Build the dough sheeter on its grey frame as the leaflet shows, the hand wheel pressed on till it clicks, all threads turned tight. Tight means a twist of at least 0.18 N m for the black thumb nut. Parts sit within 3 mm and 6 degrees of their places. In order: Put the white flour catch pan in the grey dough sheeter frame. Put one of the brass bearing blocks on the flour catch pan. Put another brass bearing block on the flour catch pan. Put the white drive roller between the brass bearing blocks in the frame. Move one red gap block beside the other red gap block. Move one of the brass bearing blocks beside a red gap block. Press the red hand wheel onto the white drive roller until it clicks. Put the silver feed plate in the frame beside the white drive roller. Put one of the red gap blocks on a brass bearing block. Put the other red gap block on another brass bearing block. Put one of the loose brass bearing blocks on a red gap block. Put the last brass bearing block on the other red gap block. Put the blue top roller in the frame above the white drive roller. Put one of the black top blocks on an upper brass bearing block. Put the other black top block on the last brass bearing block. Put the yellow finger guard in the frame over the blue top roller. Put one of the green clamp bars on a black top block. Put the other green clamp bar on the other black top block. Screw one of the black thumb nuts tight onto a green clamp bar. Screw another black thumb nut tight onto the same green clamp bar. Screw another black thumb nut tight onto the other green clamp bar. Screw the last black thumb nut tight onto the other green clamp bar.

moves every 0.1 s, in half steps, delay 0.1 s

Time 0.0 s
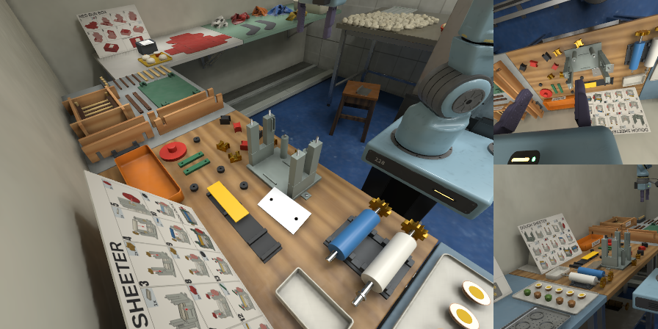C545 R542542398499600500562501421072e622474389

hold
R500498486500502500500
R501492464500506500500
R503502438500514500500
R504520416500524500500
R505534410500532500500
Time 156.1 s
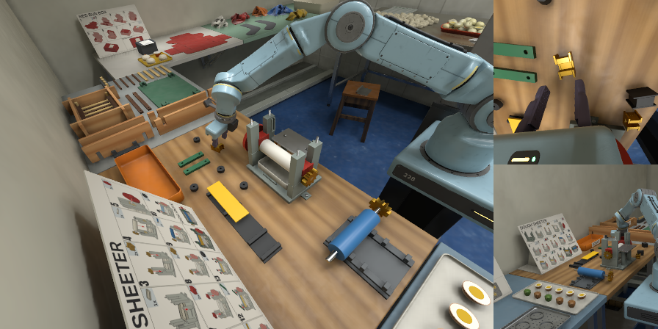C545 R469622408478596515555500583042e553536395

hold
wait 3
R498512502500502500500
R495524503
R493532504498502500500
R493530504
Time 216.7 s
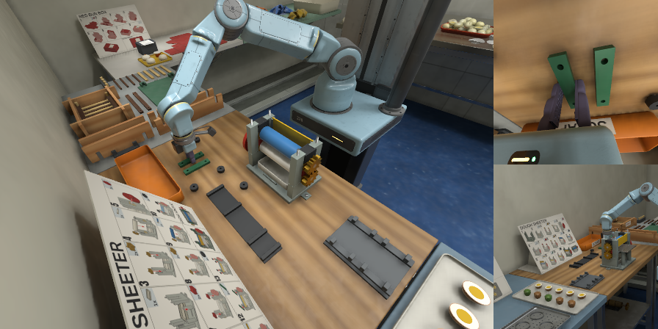C545 R441634392500600499562499422019e483538446

R513428499
R526412498
R541408497
R554412496e542430517
R564420496e545434516
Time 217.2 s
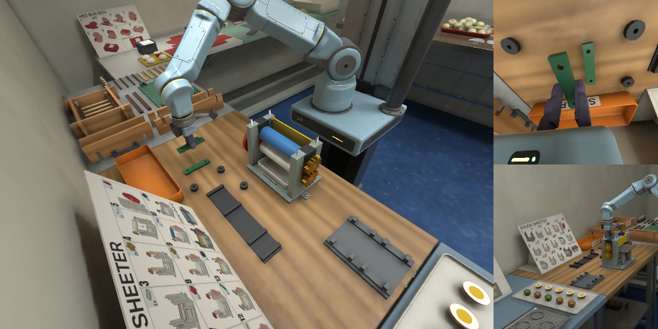C545 R446615391500600499562499422019e490523448

R572426494e549434514
R579432491
R582438494
R588444493
R589448494500502500500
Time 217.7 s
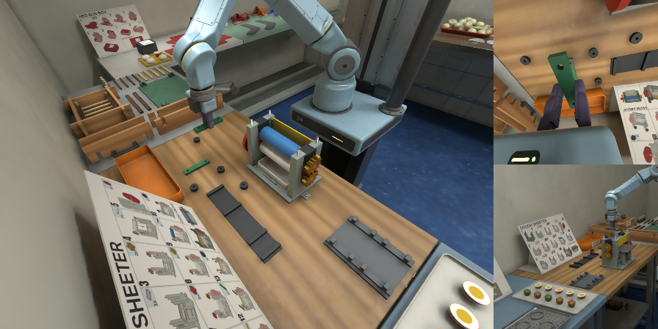C545 R466595389500600499562499422019e504505451

R592454493
R595458493e557456505
R596468491
R591480492
R573498492
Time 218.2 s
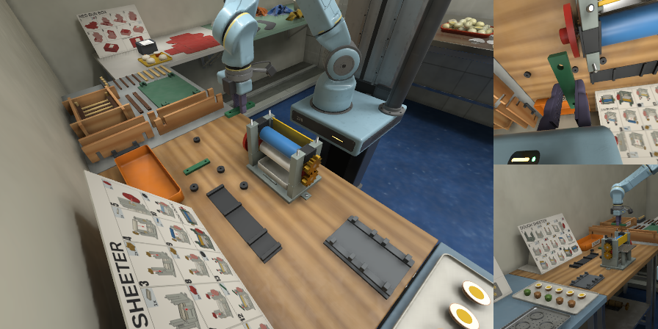C545 R492583387500600499561499421019e521491452

R551514494
R527512497
R507502500
hold
hold
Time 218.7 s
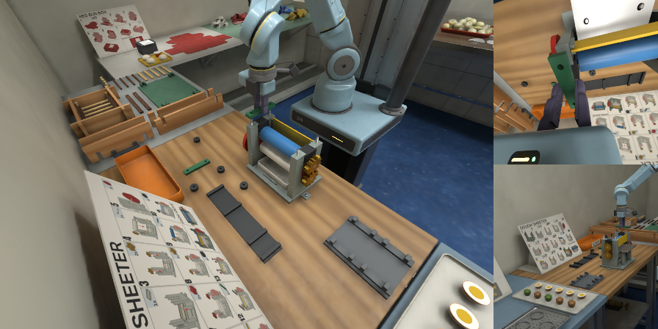C545 R504584386500600499562499421019e527488451

R500500500
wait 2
R501504498
R501508498500502500500
R501510498
R500512500
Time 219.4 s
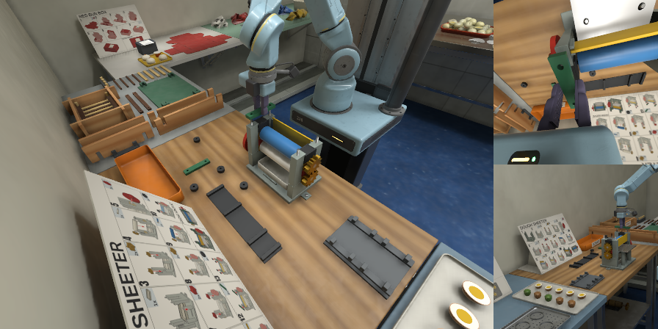C545 R504585385500600499561499421019e526488450

R500516500
R500522500
R500522500
R500518500
R500510500
